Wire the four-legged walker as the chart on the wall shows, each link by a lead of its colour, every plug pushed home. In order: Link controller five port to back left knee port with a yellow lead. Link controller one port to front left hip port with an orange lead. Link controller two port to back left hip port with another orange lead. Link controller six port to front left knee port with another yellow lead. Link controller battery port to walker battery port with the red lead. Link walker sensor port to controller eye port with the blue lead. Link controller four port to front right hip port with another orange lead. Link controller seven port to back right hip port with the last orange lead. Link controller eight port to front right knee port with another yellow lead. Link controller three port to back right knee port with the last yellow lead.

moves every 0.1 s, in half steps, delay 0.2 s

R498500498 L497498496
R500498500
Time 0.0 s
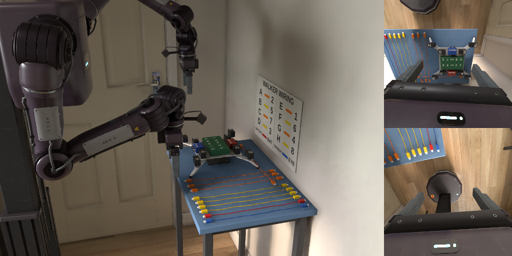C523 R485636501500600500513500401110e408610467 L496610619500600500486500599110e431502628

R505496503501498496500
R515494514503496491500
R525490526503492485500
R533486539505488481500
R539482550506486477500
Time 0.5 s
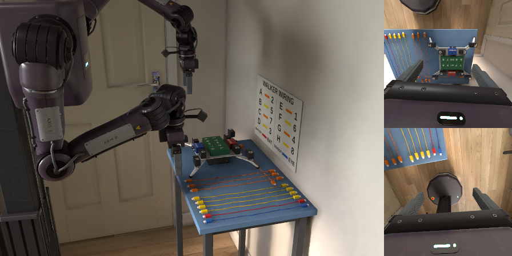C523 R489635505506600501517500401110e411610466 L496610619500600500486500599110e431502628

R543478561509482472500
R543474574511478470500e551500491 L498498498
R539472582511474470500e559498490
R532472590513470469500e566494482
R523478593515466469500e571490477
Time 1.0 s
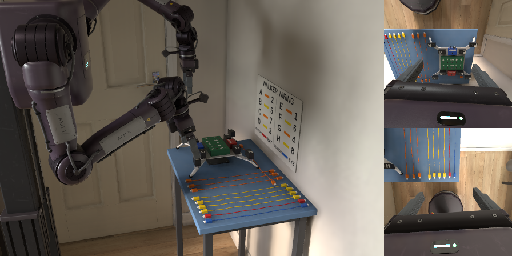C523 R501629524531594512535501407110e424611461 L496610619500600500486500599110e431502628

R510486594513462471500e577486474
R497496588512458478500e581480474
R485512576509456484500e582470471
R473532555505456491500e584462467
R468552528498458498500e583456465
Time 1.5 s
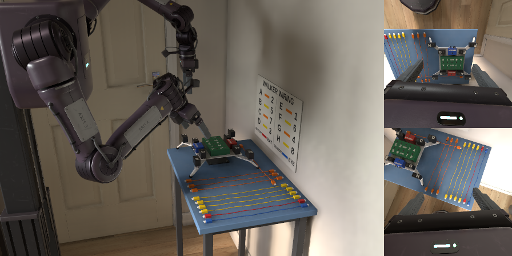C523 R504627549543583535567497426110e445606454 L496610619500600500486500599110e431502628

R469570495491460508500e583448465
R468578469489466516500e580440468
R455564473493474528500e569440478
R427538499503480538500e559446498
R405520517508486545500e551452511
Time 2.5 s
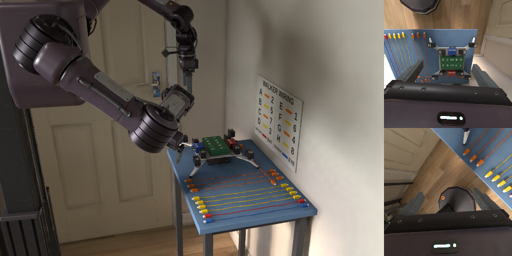C523 R469650549476588542581542458110e479578446 L496610619500600500486500599110e431502628

R444502427468506548500e531446515
R457498418463510545500e526448512
R468490412459512542500e524448512
R476484413456514538500e520450511
R487480417457516534500e518454511
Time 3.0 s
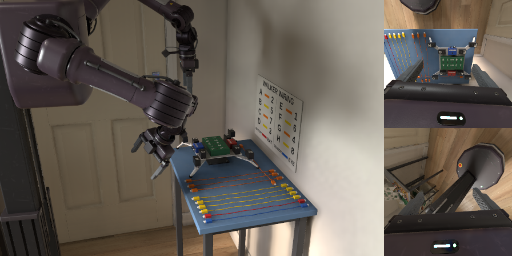C523 R455650529441578520553556437110e486564448 L496610619500600500486500599110e431502628

R495476424459518530500e516454509
R502472429458518526500e512456510
R510470429457520524500e510460508
R518472430459522519500e509462505
R525474433458522514500e507462505
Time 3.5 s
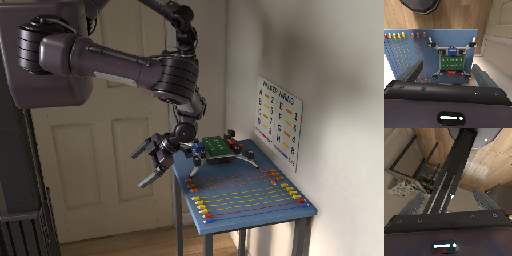C523 R455643508423563503525536410110e490552448 L496610619500600500487500599110e431502628

R526476441461520511500e503470506
R524478449467520508500e504476501
R519480460474516505500e504478501
R511486472482510503500e503482508
R505492485490506502500e504492510
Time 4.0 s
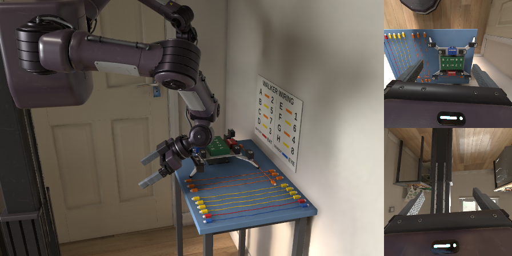C523 R462637493417556499504505400110e491543446 L496610619500600500486500599110e430502628

hold
hold
hold
hold
hold
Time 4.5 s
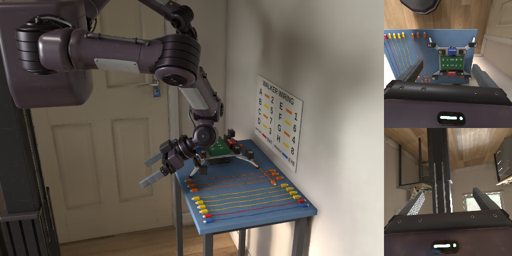C523 R463636492416555499501500400110e491542446 L496610619500600500486500599110e430502628

hold
R495498495
hold
R495498497500500500500
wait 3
L498496498
L496496503
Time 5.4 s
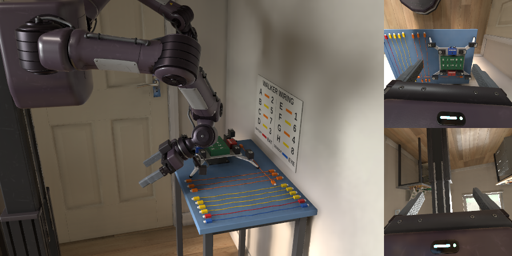C523 R463636491416555499501500400110e491542446 L496610619500600500486500599110e431502628

L495494509500500498500
L493490516499500496500
L492488522501500496500
L488488526501498496500
L487488529499498496500
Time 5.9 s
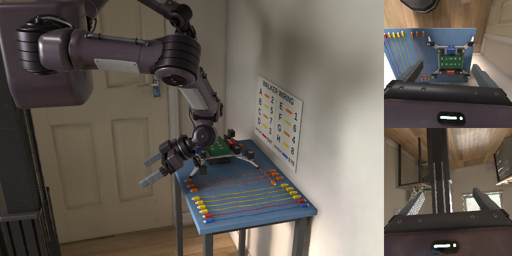C523 R463636491416555499501500400110e491542446 L495609623502600500487501599110e427502630

L485488531499500494500
L484486535499500492500e473502509
L482488536497500492500e469502509
L480490534497500492500
L477494532497502492500
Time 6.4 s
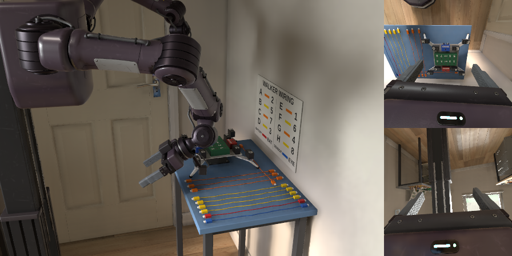C523 R463636491416555499501500400110e491542446 L492606633508600498486504599110e417503633

L475498529494504491500
L476502525492504489500
L477506518492504489500
L479512510492506489500
R499500496 L484518499490510488500
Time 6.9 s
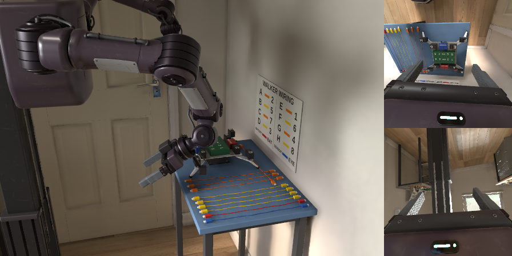C523 R463636491416555499501500400110e491542446 L486606641517598490490511599110e404511638

L490522488488514488500e472548513
L496526476487516486500e478558512
L502530465487518484500e481560509
L512530451487522484500e490568510
L521528435487526482500e498576511
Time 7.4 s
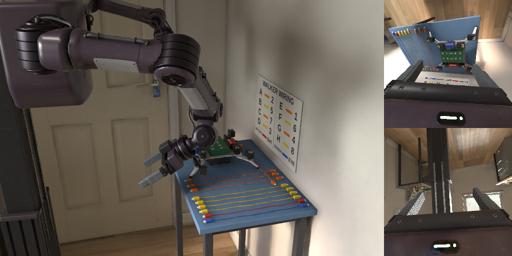C523 R463636491416555499501500400110e491542446 L485614637527593476506524597110e395524641

L529526424486528480500
L539522412488532480500e520578500
L543516401490536477500e530576499
L552504389492540475500e542570495
L551500383494544475500e557564492
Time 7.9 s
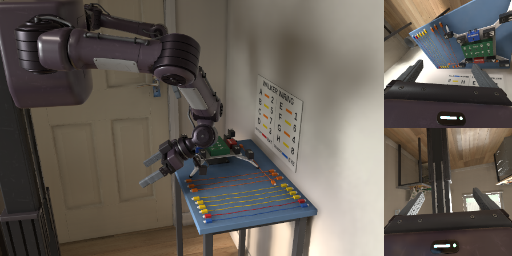C523 R463636491416555499501500400110e491542446 L495621616534583456539531587110e399543642

L550496380495546474500e567554488
L543494377500548476500e574542485
L539488373503552473500e578534480
L535484374505554473500e583520477
L527480379507554472500e589508474
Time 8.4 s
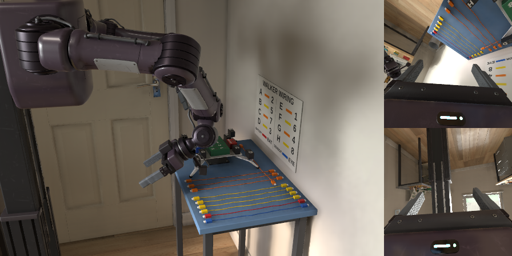C523 R463636491416555499501500400110e491542446 L509620582528574439580518558110e416556639

L523476386511554472500e588496470
L515476392515556471500e587486466
L511476403517556471500e585474465
L507478415521554472500e581464461
L506480428523552471500e578456458
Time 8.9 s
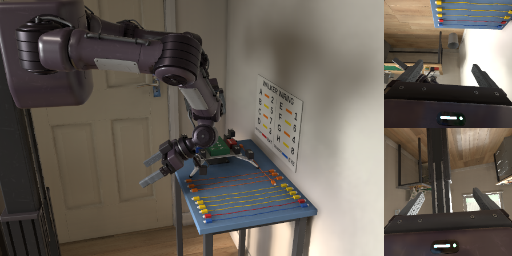C523 R463636491416555499501500400110e491542446 L515614551513576436599489507110e439553631

L504482440523550471500e570452457
L502484453526550473500e561446455
L502484465528548475500e555438454
L506486479530544476500e549434455
L508486490530542476500e539438455
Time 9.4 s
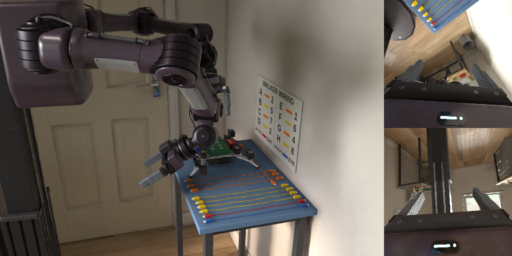C523 R463636491416555499501500400110e491542446 L516610536507587451584469455110e456538619

L510486498531538478500e532440454
L512486508531534480500e526438453
L515484514531534482500e521444456
L516480520529530483500e515446457
L516480524528526485500e509448460
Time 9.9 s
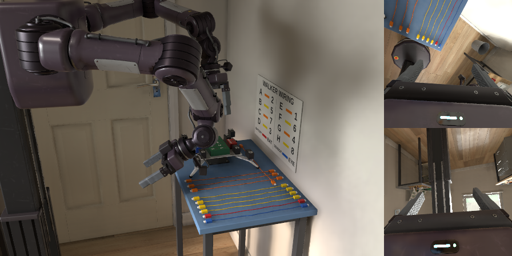C523 R463636491416555499501500400110e491542446 L520606537512596476554473420110e463521608

L517480525526522487500e508456462
L517478525524520488500e506460464
L516478524522518488500e502462467
L514480522521514490500e501470469
L510482521517510493500e501476473
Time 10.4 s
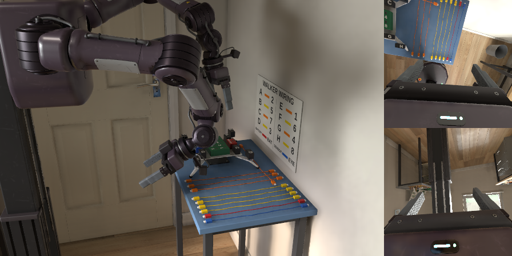C523 R463636491416555499501500400110e491542446 L526601543522598496532489406110e464508599

L507484519513508496500e500480480
L507486515511506496500
L504490510508506497500
L501494504
hold
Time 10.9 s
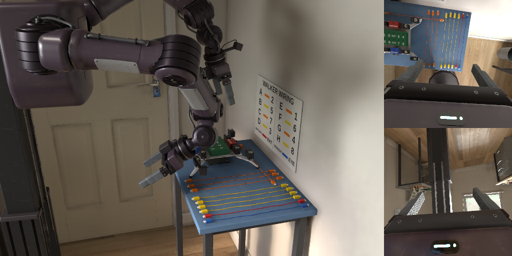C523 R463636491416555499501500400110e491542446 L529597548526596506524500403110e463502595

hold
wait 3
L494498499
hold
hold
L496498501
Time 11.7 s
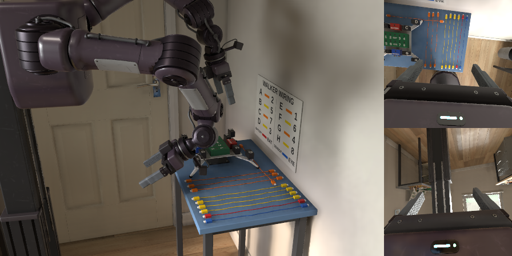C523 R463636491416555499501500400110e491542446 L529597548526596506524500403110e463502595

B502501502
B508505506
B516510511
L503502506500500500500 B523515516
B529519521
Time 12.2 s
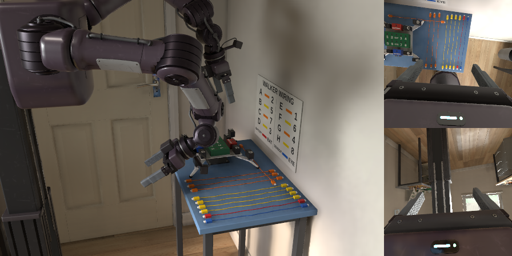C523 R466636494416555498503501400110e496542451 L530596552527596507525500403110e465502599

B534523525
B538526527
B540527528
B540527529
B539527529
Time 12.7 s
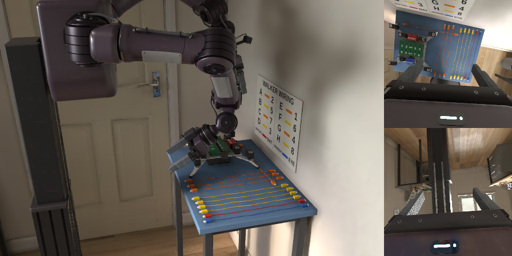C523 R485636518417554489513500401110e518542477 L544597582526596509535500406110e473502621

B537526528
B534523525
B530519522
B523515517
B516511512
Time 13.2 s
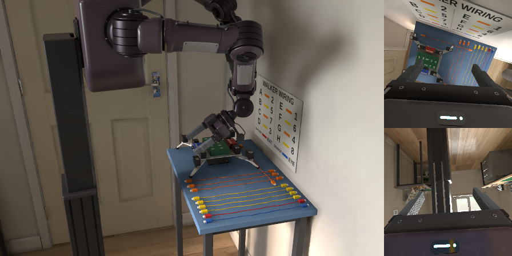C523 R501636544418554481523500403110e538542506 L553597614525596512544500410110e478502645

B509506506
hold
hold
hold
hold
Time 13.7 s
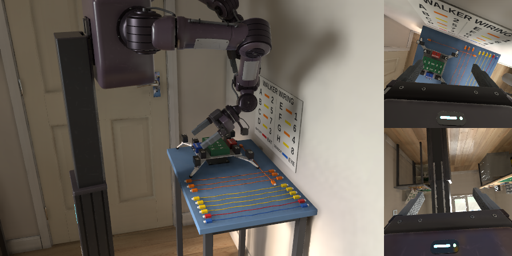C523 R504636550419555479525500403110e542542512 L554597621525596512546500411110e479502651

hold
hold
hold
hold
hold
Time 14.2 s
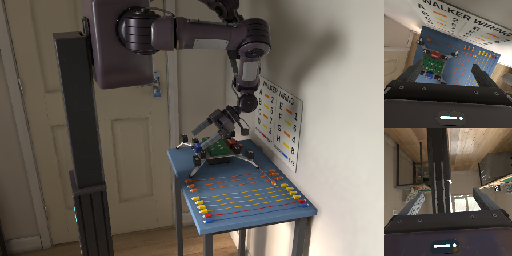C523 R504636550419554479525500403110e542542513 L554597621524596512546500411110e479502651

hold
R498500498 L498500498
R498508500e499510508 L498510500e506514497
R498520500e499522508 L498520500e504524497
R498530500e499532508 L498530500e504534497
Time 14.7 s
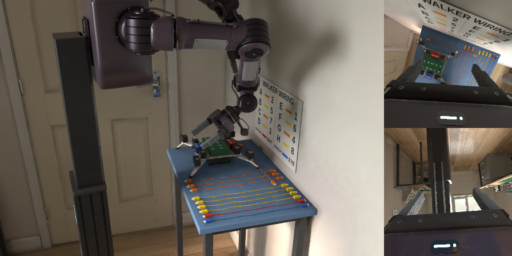C523 R504637550419555479525500403110e542543513 L554598621524596512546500411110e479503651

R498538498e499538508 L498538500e504542497
R496546499e497546509 L496546499e506550499
R496548499e498548511 L496548499e506550499
R498546498e498546511 L498544500e506546497
R498542498e499542508 L498540500e506544497
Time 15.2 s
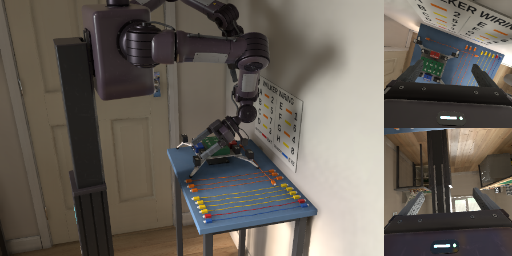C523 R504649550419555479525500403110e542554514 L554610621524596512546500411110e480514651

R496536499e499538506 L496536499e504542497
R496536499e499538506 L496536499e504542497
R498538498e499542508 L498538500e504544497
R498536500e499540506 L498538500e504542497
R498538500e499540508 L498538498e504542497
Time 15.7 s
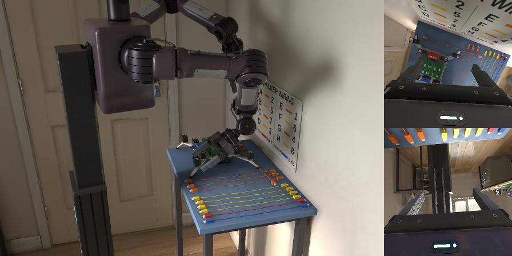C523 R504660550419555479525500403110e542566514 L554621621524596512546500411110e480525651

R498540498e499540508 L498538498e504544497
R496540499e499542506 L498540500e504546497
R496540499e499544506 L498540500e504546497
R498542498e499544506 L496540499e504544497
R498540500e499542508 L496540499e504544497
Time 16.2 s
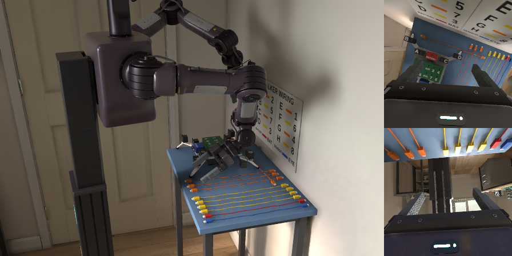C523 R504672550419555479525500403110e542577514 L554632621524596512546500411110e480537651

R498538500e499542506 L498538500e504544497
R498540498e499542506 L498540500e504546497
R498538498e499540504 L498536498e504544497
R498528498e500534502 L498528498e502538498
R498516498e501522504 L498516500e502526498
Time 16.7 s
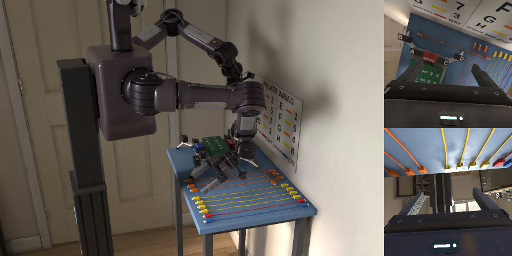C523 R504683550419555479525500403110e542589513 L554644621524596512546500411110e480549651

hold
R498500500
hold
hold
hold
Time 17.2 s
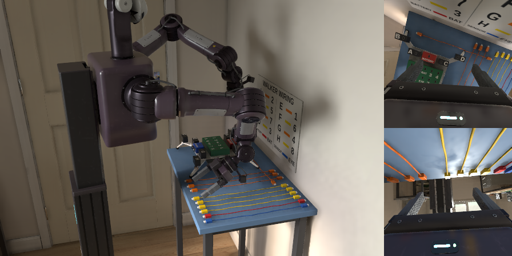C523 R504685550419555479525500403110e542591513 L554646621524596512546500411110e479551651

R498504498500500500460 L497500496500500500460
R497506496500500500460 L497500494500500500460
R495508497500502500460 L499500494500502500460
R495508497 L499500494500502500460
L497500496500500500460
R498500498500500500460 L498500498500500500460
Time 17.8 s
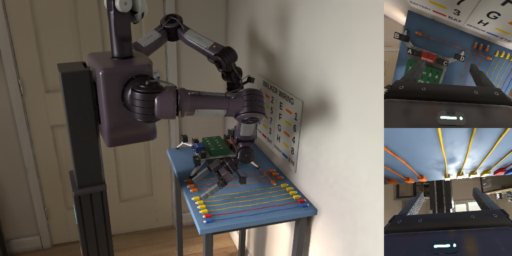C523 R504687549419554480524500403103e542593513 L554646620524596512545500411086e480551650

R498500498500500500460 L498500498500500498460
R498500500500500500460 L498498498500500498469
R498498500500500500460 L498498500500500500500
R498498498500500500460
hold
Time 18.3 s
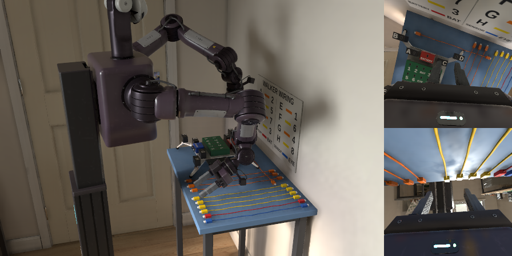C523 R504687549418554480524500403070e542593513 L554646619525596512545500411019e480552650

hold
hold
R496500501500500500466
hold
hold
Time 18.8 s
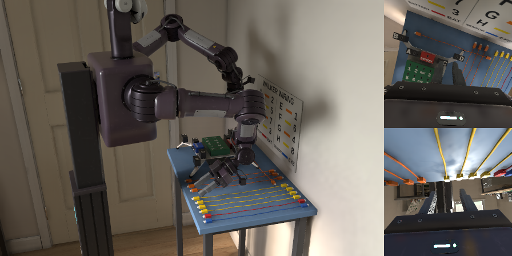C523 R504687549418554480524500403037e542593513 L554646620525596512545500411019e480552650

hold
R498498498
R498500498500500498494
R498504498
R498510498
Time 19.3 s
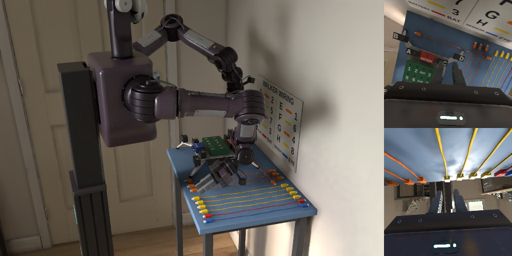C523 R504687549418554480524500403019e542593513 L554646620525596512545500411019e480552650

R498516498
R498520498500502500500
R498522498
R496520499
R498514500
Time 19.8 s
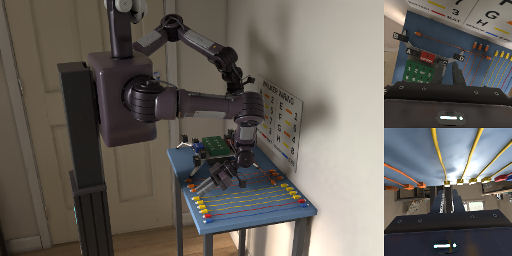C523 R504692549418554480523500403019e541596514 L554646620525596512545500411019e480552650

R498510498
hold
hold
R498498500500500500481
hold
